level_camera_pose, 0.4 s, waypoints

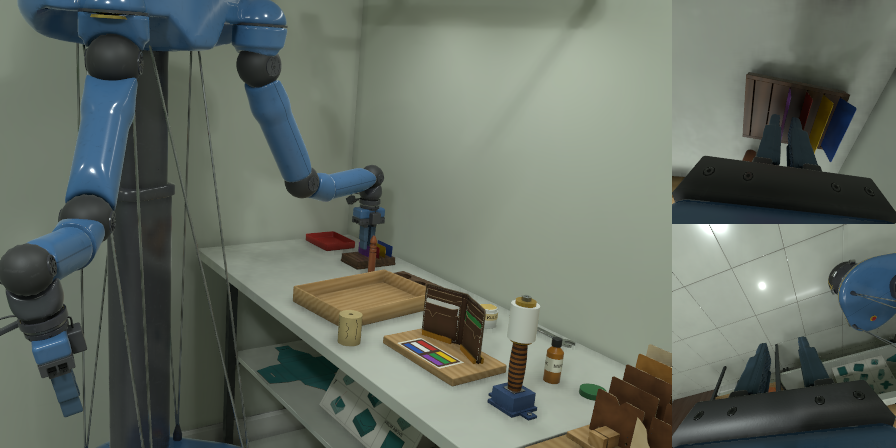R -376 557 1017, 20 97 14, -41 -4 91, 38. L 138 620 2246, 0 100 0, 85 1 52, 14. Base. Camera 1464, 2 24 97, 100 -6 0
R406639504520597514459496591038 L535655812500600500585501552014 B500500500

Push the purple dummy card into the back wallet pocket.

R406639504520597513459496591038 L535655812500600500585500552000
